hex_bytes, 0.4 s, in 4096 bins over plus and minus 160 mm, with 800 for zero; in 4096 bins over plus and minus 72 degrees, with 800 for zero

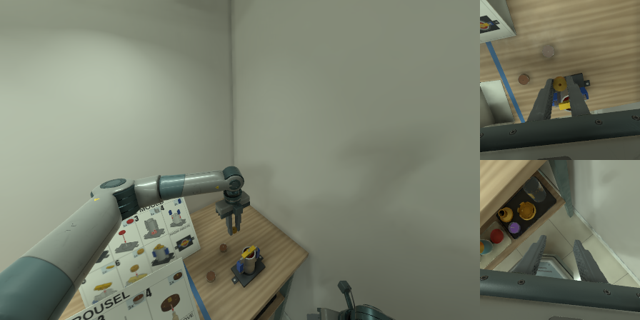R 279 764 244, -14 93 34, 96 21 -17, 56. L -26 571 472, 0 100 1, 83 -1 56, 26. Base. Camera 1546, 0 45 89, 100 0 0

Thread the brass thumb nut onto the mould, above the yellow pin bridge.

7FF8057FF8008008009014F188B89B8098007ABFF1800800800
